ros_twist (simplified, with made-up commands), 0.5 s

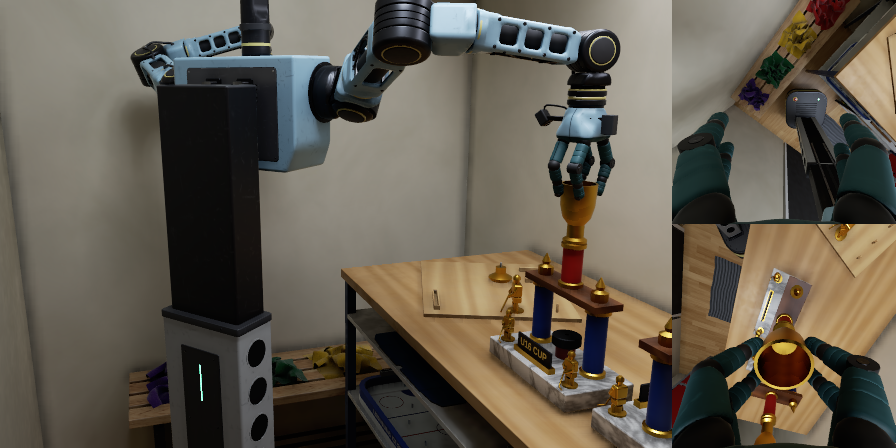R 72 -666 341, 0 0 -100, 94 -34 0, 41, tips 19 -29 131, 19 29 130, -19 29 131, -19 -28 131. L 368 241 420, 0 0 -100, 0 -100 0, 112, tips 19 66 131, 19 -66 131, -19 -66 131, -19 66 131. Base. Camera -1031 -885 534, 82 52 -23, 54 -84 -1

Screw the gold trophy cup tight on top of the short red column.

right_twist: {linear: {x: 0.000, y: 0.000, z: -0.001}, angular: {x: 0.01, y: -0.01, z: -0.05}}
right_gripper: {position: 0.057}
right_thumb: {thumb_x: 0.000, thumb_y: -0.032, thumb_z: 0.002}
right_index: {index_x: 0.002, index_y: 0.035, index_z: 0.003}
right_middle: {middle_x: 0.002, middle_y: 0.038, middle_z: 0.004}
right_ring: {ring_x: 0.002, ring_y: -0.037, ring_z: 0.004}
left_twist: {linear: {x: 0.000, y: 0.000, z: 0.000}, angular: {x: 0.00, y: 0.00, z: 0.00}}
left_gripper: {position: 0.112}
left_thumb: {thumb_x: 0.000, thumb_y: 0.000, thumb_z: 0.000}
left_index: {index_x: 0.000, index_y: 0.000, index_z: 0.000}
left_middle: {middle_x: 0.000, middle_y: 0.000, middle_z: 0.000}
left_ring: {ring_x: 0.000, ring_y: 0.000, ring_z: 0.000}
cmd_vel: {linear: {x: 0.000, y: 0.000}, angular: {z: 0.000}}
